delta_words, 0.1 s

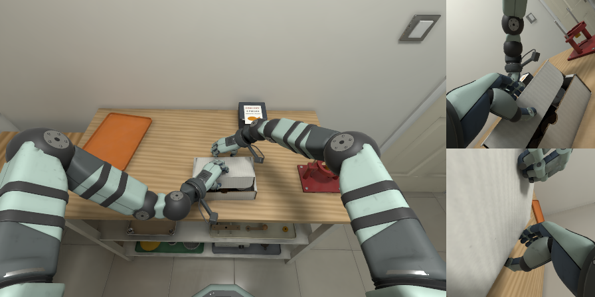R 4 645 476, -10 96 25, -99 -8 -9, 46, tips 13 10 105, 17 69 106, 4 69 105, -11 70 102. L -4 586 344, 35 85 39, -39 51 -77, 37, tips 13 -14 105, 18 -64 106, 4 -63 105, -10 -64 103. Base. Head 0 52. Camera 702, 0 79 62, 100 0 0

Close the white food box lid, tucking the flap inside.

R down 1 near 1 tipaway 0 open 1t500501500i501501500m500500500r500500500 L down 6 away 11 tipaway 0 close 3t498498500i500501499m500500500r500500500 B500500500
